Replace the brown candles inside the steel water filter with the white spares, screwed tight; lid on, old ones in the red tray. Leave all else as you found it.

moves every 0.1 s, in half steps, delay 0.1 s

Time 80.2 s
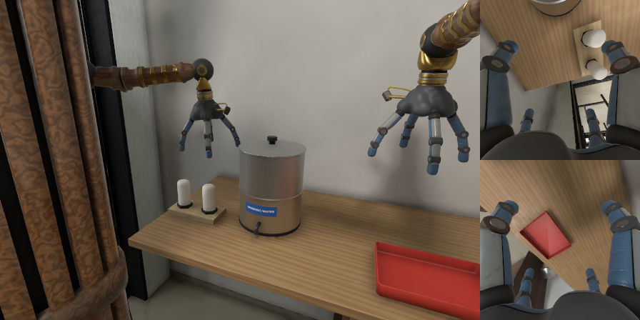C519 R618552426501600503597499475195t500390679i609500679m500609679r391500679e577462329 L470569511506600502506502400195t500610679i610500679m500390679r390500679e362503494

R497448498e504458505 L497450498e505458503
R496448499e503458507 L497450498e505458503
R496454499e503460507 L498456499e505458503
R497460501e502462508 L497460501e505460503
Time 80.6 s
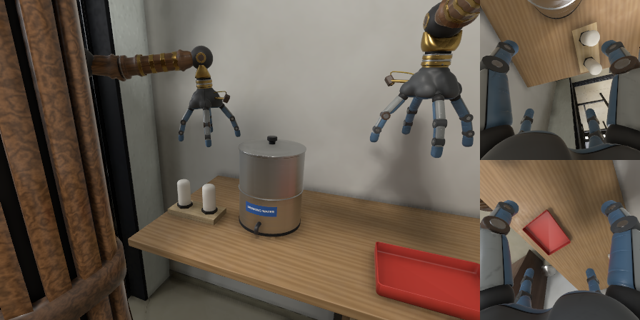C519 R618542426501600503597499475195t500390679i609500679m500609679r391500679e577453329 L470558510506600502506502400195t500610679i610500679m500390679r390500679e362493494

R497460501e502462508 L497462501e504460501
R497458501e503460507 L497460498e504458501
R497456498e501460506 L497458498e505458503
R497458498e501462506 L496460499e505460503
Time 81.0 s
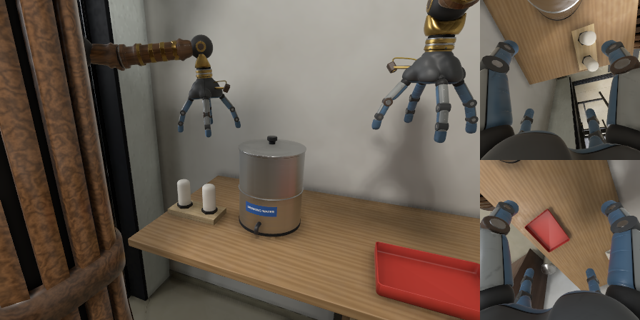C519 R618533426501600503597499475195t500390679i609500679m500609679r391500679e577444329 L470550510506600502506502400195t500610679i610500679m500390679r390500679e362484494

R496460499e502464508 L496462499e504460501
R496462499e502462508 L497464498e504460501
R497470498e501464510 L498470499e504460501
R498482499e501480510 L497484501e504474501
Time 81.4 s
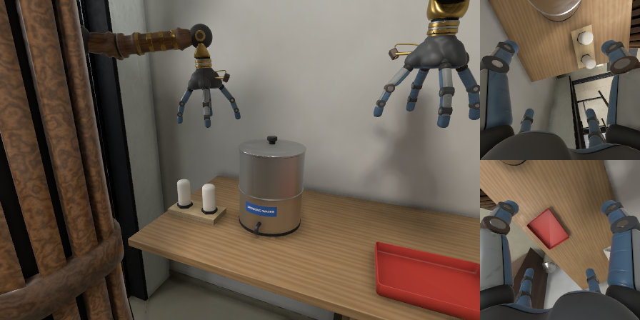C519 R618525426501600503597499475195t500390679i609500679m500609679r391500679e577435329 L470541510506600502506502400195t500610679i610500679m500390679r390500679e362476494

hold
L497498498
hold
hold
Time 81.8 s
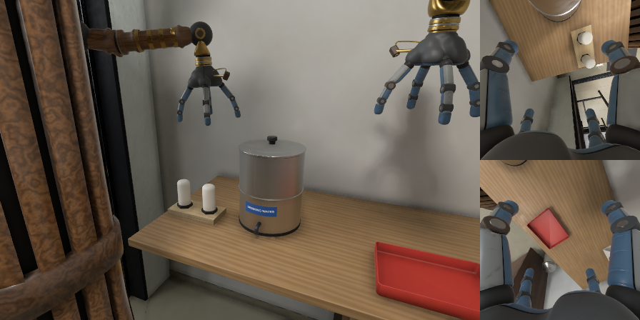C519 R618524426501600503597500475195t500390679i609500679m500609679r391500679e577432330 L470540510506600502506502400195t500610679i610500679m500390679r390500679e362473494

R493498500501500498500 L499496497t500499500i499500500m500501500r501500500
R473502511503500492500t500506500i494500500m500494500r506500500 L516494484502506497500t500494500i494500500m500506500r506500500
R454512522507500486500t500512500i489500500m500489500r511500500 L536490468503512495500t500488500i488500500m500512500r512500500
R450538524511500481500t500511500i489500500m500489500r511500500e478536490 L552484455506516492500t500489500i488500500m500512500r512500500
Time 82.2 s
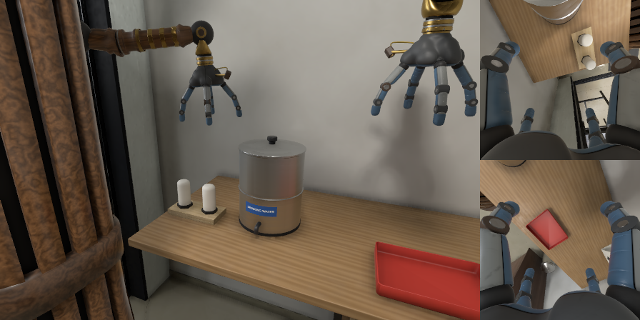C519 R614525429507600505597495475186t500397679i603500679m500603679r397500679e575435328 L474539507508600503502503400186t500603679i603500679m500397679r397500679e365473494

R457564522512500479500t500508500i489500500m500489500r511500500e473546494 L563480448507520490500t500492500i489500500m500511500r511500500e542496509
R458576520511500481500t500505500i489500500m500489500r511500500e468556498 L568482445507522490500t500495500i489500500m500511500r511500500e548494511
R462574518511500481500t500505500i489500500m500489500r511500500e464558500 L570486446507522490500t500495500i489500500m500511500r511500500e550496507
R468556515508500484500t500506500i489500500m500489500r511500500e468546501 L570488446508520488500t500494500i489500500m500511500r511500500e551498503
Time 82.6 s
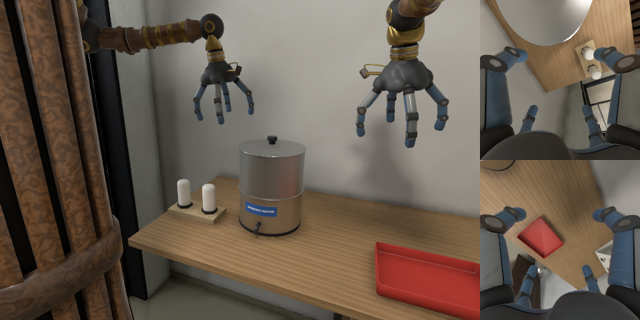C519 R607539433520597512595484474165t500406679i591500679m500591679r409500679e570443326 L488536497515599506488507401164t500594679i590500679m500410679r410500679e372472495

R476538511506500487500t500507500i489500500m500489500r511500500e477532502 L568492445508520488500t500493500i489500500m500511500r511500500e552498501
R486518503t500508500i489500500m500489500r511500500 L568494442508522488500t500492500i489500500m500511500r511500500e554498498
Rt500508500i489500500m500489500r511500500 L567496443508522488500t500491500i488500500m500512500r512500500e557496497
Rt500509500i489500500m500489500r511500500 L567500443508520488500t500491500i488500500m500512500r512500500e558494496
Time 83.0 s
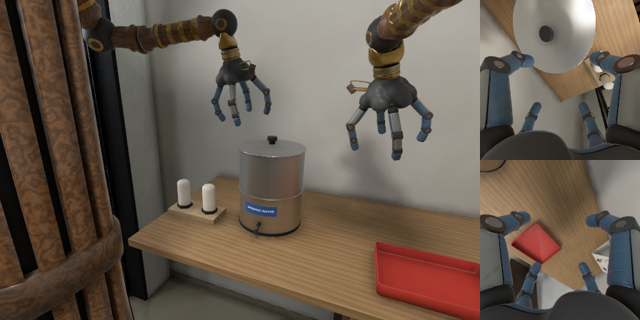C519 R603546436527595515594478473142t500415679i577500679m500577679r423500679e565451326 L505535485523597509473515405142t500585679i577500679m500423679r423500679e384472496

Rt500509500i489500500m500489500r511500500 L564502447508518491500t500491500i488500500m500512500r512500500
R497498501t500509500i488500500m500488500r512500500 L552500458507516493500t500491500i488500500m500512500r512500500
Rt500509500i488500500m500488500r512500500 L536500471506512492500t500491500i488500500m500512500r512500500
Rt500510500i488500500m500488500r512500500 L514500486t500489500i488500500m500512500r512500500
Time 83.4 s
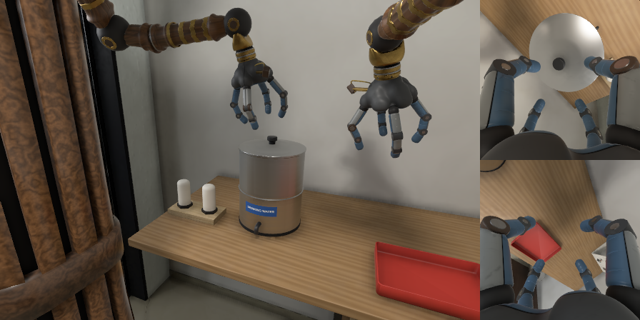C519 R604547436527595515594478474114t500428679i562500679m500562679r438500679e565451326 L520535474530595511461522411112t500572679i560500679m500440679r440500679e397471494

Rt500511500i487500500m500487500r513500500 Lt500488500i488500500m500512500r512500500
Rt500512500i487500500m500487500r513500500 Lt500488500i487500500m500513500r513500500
Rt500512500i487500500m500487500r513500500 Lt500487500i487500500m500513500r513500500
Rt500513500i487500500m500487500r513500500 Lt500487500i488500500m500512500r511500500
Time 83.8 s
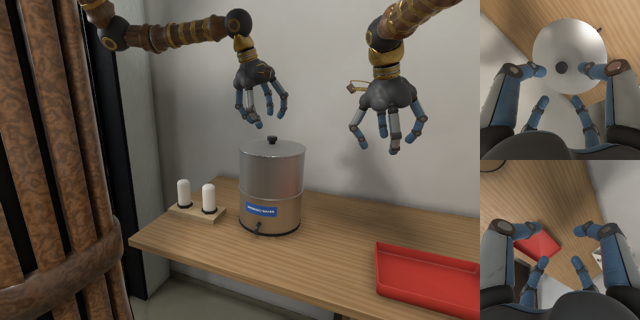C519 R603546436527595515594478474088t500441679i548500679m500548679r452500679e565451326 L520535473531594511461523411086t500558679i547500679m500453679r453500679e397471493

Rt500513499i487500499m500487499r513500499 L498498499t500487500i494500500m500506500r506500500
R498498496t500513499i486500499m500487499r514500499 Lt500487500i496500500m500504500r504500500
Rt500513500i487500500m500487500r513500500 L496496499t500496499i493500498m500507498r507500498
Rt500512500i488500500m500488500r512500500 Lt500489495i481500492m500519492r519500492
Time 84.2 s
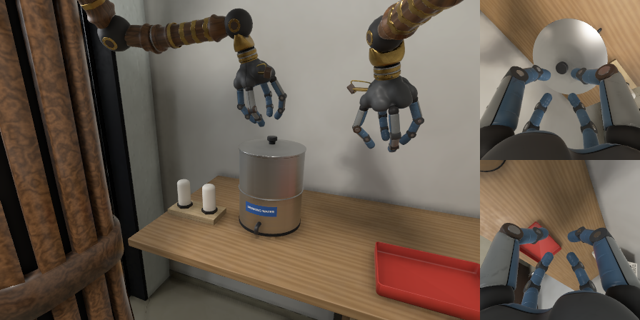C519 R603546435527595515594478473056t500457679i532500679m500533679r468500679e565451326 L520535473531594511461523411060t500542679i538500679m500462679r461500679e397471493

R496496499t500512500i495500500m500495500r505500500 Lt500499500i499500500m500501500r501500500
Rt500512500i494500500m500494500r506500500 Lt500492498i495500498m500505498r506500498
Rt500512500i496500500m500496500r504500500 Lt500503502i510500504m500490504r490500504
Rt500506497i486500494m500486494r514500494 Lt500501501
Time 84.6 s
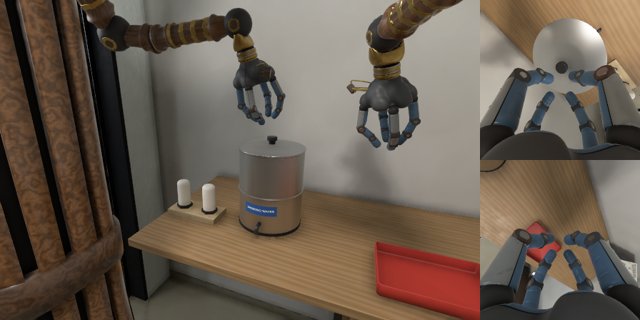C519 R603546435527595515594478474028t500475679i523500679m500523679r477500679e565451326 L520535473531594511461523411046t500535677i530500677m500470676r470500677e397471493

Rt500502499i499500499m500498499r502500499
Rt500501501r498500501e490514501 Lt500500501
Re471536500
Re456556502 Li501500500m500499500
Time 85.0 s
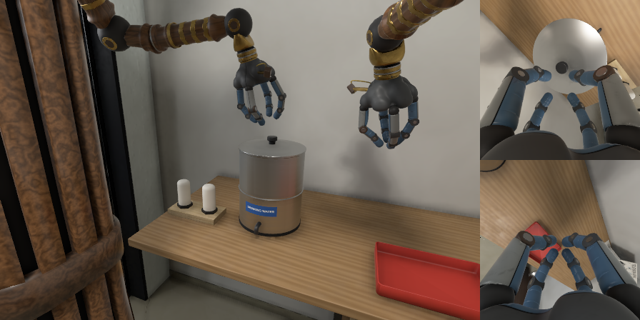C519 R604546435527595515594478474022t500478679i521500678m500520678r480500679e562454325 L520535473531594511461523411055t500538679i537500679m500463679r463500679e397471493

Rt500501500m500501501e453556505
R496498499501500498500e454552508
Re455550511
Re456550516
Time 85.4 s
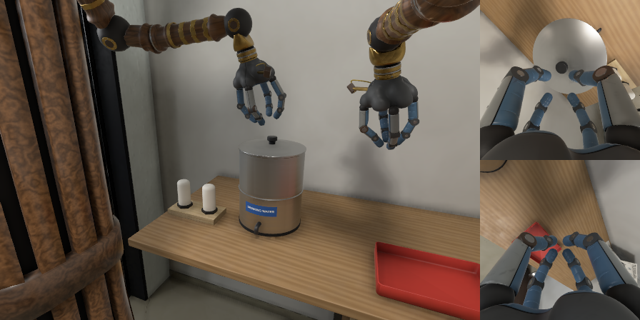C519 R603546435526595516594478474023t500479679i521500678m500521679r479500679e554463325 L520535473531594511461523411055t500538679i538500679m500462679r463500679e397471493

Re453548519
Re453546524
Re453544527
Re454542529
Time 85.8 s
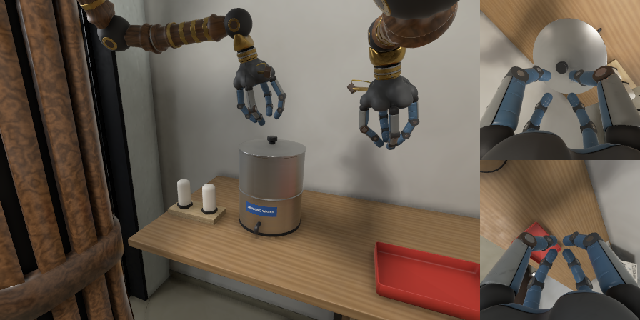C519 R603546435526595516594479474023t500479679i521500678m500521679r479500679e543474328 L520535473531594511461523411056t500538679i538500679m500462679r463500679e397471494

Re455540532
Re453538534
Re455536535
Re457532539
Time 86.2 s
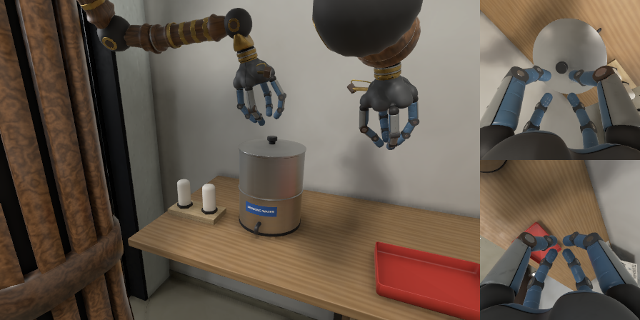C519 R603546435526595516594479474023t500479679i521500678m500521679r479500679e531483334 L520535473531594511461523411056t500538679i538500679m500462679r463500679e397471493

Re457530539
Re458526542
Re459524543
Re464522543
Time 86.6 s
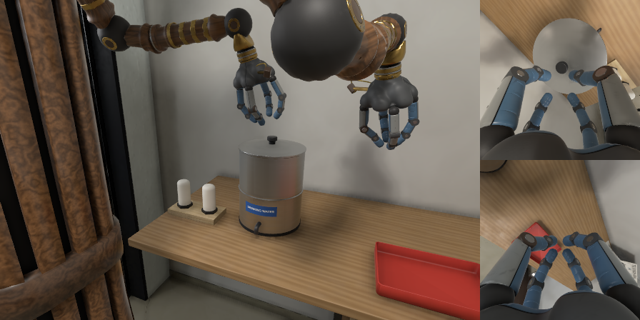C519 R603546435526595516594478474023t500479679i521500678m500521679r479500679e518491344 L520535473531594511461523411056t500538679i538500679m500462679r463500679e397471493

Re467520543
Re469516539
R498496499e472512539
Re483508529
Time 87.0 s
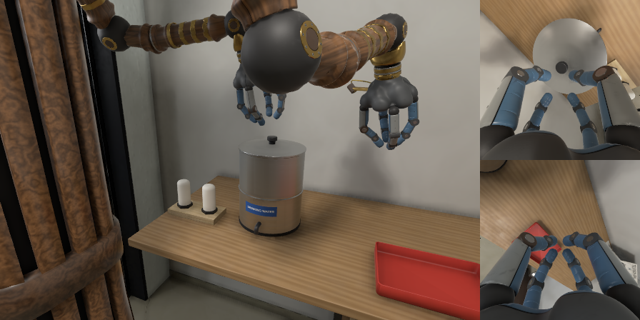C519 R603546435526595516594478474023t500479679i521500678m500521679r479500679e512494350 L520535473531594511461523411056t500538679i538500679m500462679r463500679e397471493

R496498499
hold
L497498498
R497498498
hold
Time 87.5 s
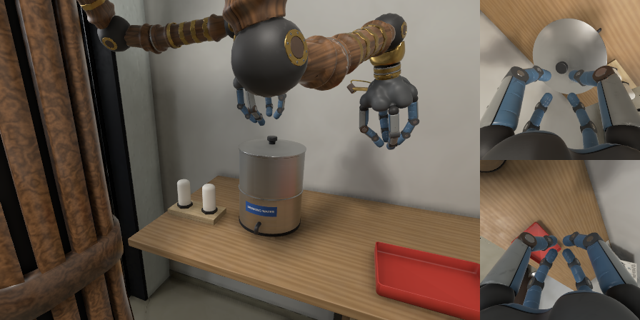C519 R603546435527595516594478474023t500479679i521500678m500521679r479500679e508496354 L520535473531594511461523411056t500538679i538500679m500462679r463500679e397471493

L498504499t500496500i497500500m500503500r503500500
L504522493t500496498i495500498m500505498r505500498e514498497
L513542487t500488495i483500493m500517493r517500493
L519556486t500497500i496500500m500504500r503500500
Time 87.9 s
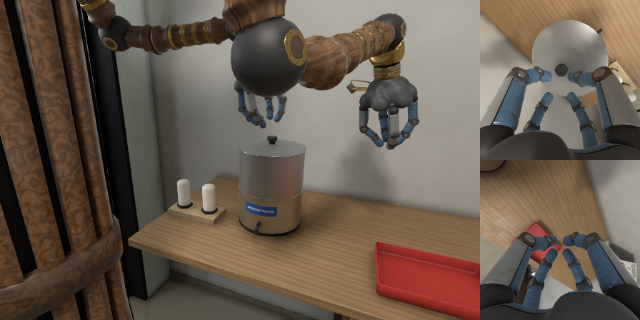C519 R603546435527595516594478474023t500479679i521500678m500521679r479500679e508496354 L522540472531595511461523411043t500532677i531500677m500469677r469500677e399471492

L522562486t500497500i495500499m500505499r505500499
L517552492t500490495i485500493m500515493r515500493e522506486
L510536499t500499501i500500502m500500502r500500502
L502516501t500501503i503500504m500497504r492500504
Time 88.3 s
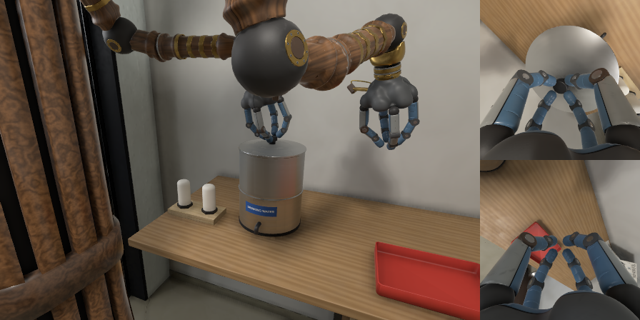C519 R603546435527595516594478473023t500479679i521500678m500521679r479500679e508496354 L526551470530595511461523411025t500524674i521500673m500479673r478500673e403473489

Lt500504502i504499503m500496503r498499502
hold
Lt500496498i493500497m500507497r509500497
Lt500495499i493500498m500507498r508500498
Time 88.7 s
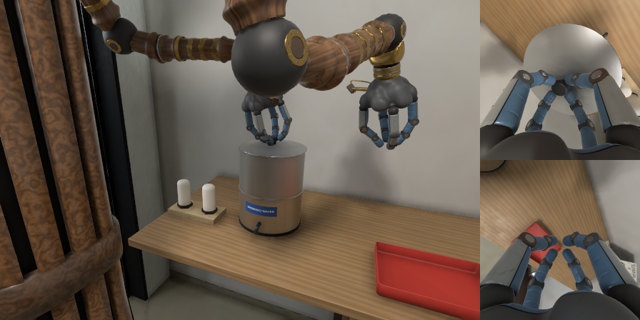C519 R604546435527595516594478474023t500479679i521500678m500521679r479500679e508496354 L526553471531595511461523411032t500527677i525500676m500475676r474500677e404474488

Lt500495499i492500497m500508497r508500497
Lt500495498i492500496m500508496r510500496
Li490500495m500509495r511500495
Lt500494497i489499495m501510495
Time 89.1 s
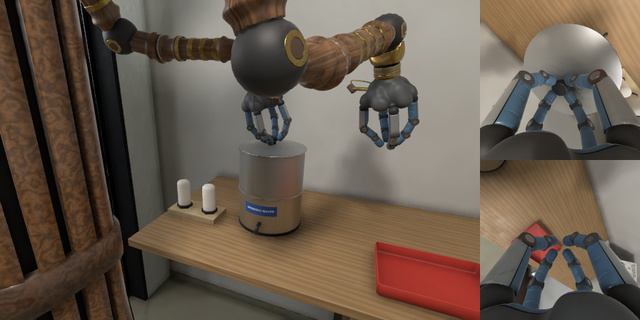C519 R603546435527595516594478473023t500479679i521500678m500521679r479500679e508496354 L526552471531594511461523411030t500526677i524500677m500476677r475500677e404474488

Lt500493497i488499494m501511495r512500494
R490496501 L497494498i487499493m501512494r514499493
R468494512503506502500e467508531 L496474499t500492496i486499493m500513493
R440490525506512506500e432516558 L487456506498498499500t500491496i485499493m500515493r516500492
R415488537506514506500e414516568 L458462523497492501500t500490495i484499492m500515492r517500491
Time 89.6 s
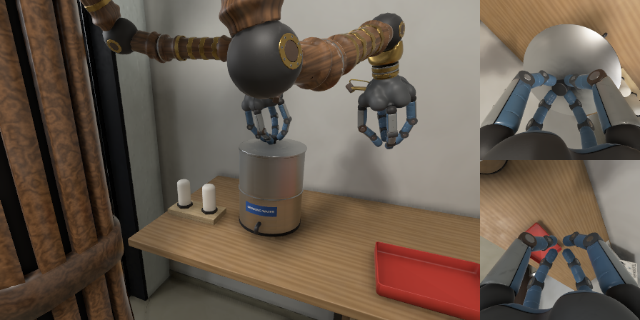C519 R601546436526595517594479472023t500479679i521500678m500521679r479500679e504497357 L526550470531595511461523411029t500525677i524500677m500476676r475500677e403473488

R400486542506518506500 L427476540498484503500i483499491m501516491r518500490
R396486541507520507500 L411488547499480502500t500489494i482499490m501517491r519499490e426512506
R398488540506518509500 L408494547499478502500t500488493i481499489m501518490r520499489e423510504
R400490542503518509500 L408496547498478503500t500487493i480499489m501519490r521499488e423510499
